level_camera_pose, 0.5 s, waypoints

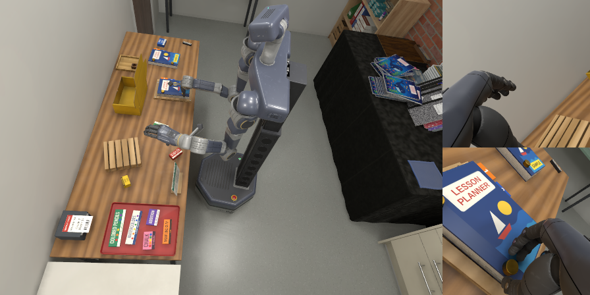R -74 1269 1196, 1 100 0, -14 0 99, 30, tips 15 24 124, 23 70 126, 6 69 126, -10 41 61, -21 39 56. L -152 993 647, -53 82 23, 75 57 -33, 96, tips 15 12 123, 21 -106 124, 4 -106 125, -13 -107 122, -28 -104 102. Base. Camera 1322, 12 85 52, 99 -14 0
R481817549501600500486500599030t500500500i500500500m500500500r500500500l500500500 L462748412447582523575557467096t500500500i500500500m500500500r500500500l500500500 B500500500

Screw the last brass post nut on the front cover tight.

R482817549501600500426501567029t500501500i500499500r500500504l500500503
